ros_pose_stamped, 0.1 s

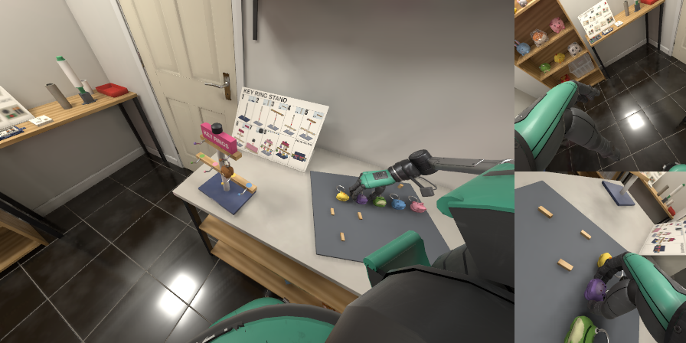R 282 -586 831, 0 0 -100, 57 82 0, 35, tips 15 20 125, 24 71 126, 6 69 126, -10 40 66, -21 39 60. L 252 463 1276, 11 -17 -98, -82 -57 1, 96, tips 15 12 123, 21 -106 124, 4 -106 125, -13 -107 122, -28 -104 102. Base. Head -25 43. Camera 98 -35 1378, 63 -31 -72, -42 -91 2
right_pose: {position: {x: 0.2816, y: -0.5864, z: 0.8313}, orientation: {x: 0.300, y: 0.954, z: -0.002, w: 0.001}}
right_gripper: {position: 0.0350}
right_thumb: {thumb_x: 0.0147, thumb_y: 0.0200, thumb_z: 0.1251}
right_index: {index_x: 0.0236, index_y: 0.0706, index_z: 0.1258}
right_middle: {middle_x: 0.0064, middle_y: 0.0694, middle_z: 0.1257}
right_ring: {ring_x: -0.0097, ring_y: 0.0403, ring_z: 0.0658}
right_little: {little_x: -0.0212, little_y: 0.0389, little_z: 0.0596}
left_pose: {position: {x: 0.2525, y: 0.4627, z: 1.2763}, orientation: {x: 0.882, y: -0.461, z: 0.088, w: 0.050}}
left_gripper: {position: 0.0960}
left_thumb: {thumb_x: 0.0150, thumb_y: 0.0120, thumb_z: 0.1231}
left_index: {index_x: 0.0211, index_y: -0.1057, index_z: 0.1242}
left_middle: {middle_x: 0.0040, middle_y: -0.1062, middle_z: 0.1253}
left_ring: {ring_x: -0.0126, ring_y: -0.1069, ring_z: 0.1215}
left_little: {little_x: -0.0281, little_y: -0.1044, little_z: 0.1022}
base: {forward: 0.0000, left: 0.0000, turn_left: 0.000}
head: {pan: -0.435, tilt: 0.748}

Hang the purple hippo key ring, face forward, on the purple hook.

right_pose: {position: {x: 0.2814, y: -0.5865, z: 0.8309}, orientation: {x: 0.300, y: 0.954, z: -0.002, w: 0.001}}
right_gripper: {position: 0.0211}
right_thumb: {thumb_x: 0.0153, thumb_y: 0.0243, thumb_z: 0.1236}
right_index: {index_x: 0.0236, index_y: 0.0693, index_z: 0.1247}
right_middle: {middle_x: 0.0063, middle_y: 0.0686, middle_z: 0.1248}
right_ring: {ring_x: -0.0097, ring_y: 0.0403, ring_z: 0.0656}
right_little: {little_x: -0.0211, little_y: 0.0389, little_z: 0.0586}
left_pose: {position: {x: 0.2525, y: 0.4628, z: 1.2762}, orientation: {x: 0.882, y: -0.461, z: 0.088, w: 0.050}}
head: {pan: -0.436, tilt: 0.745}
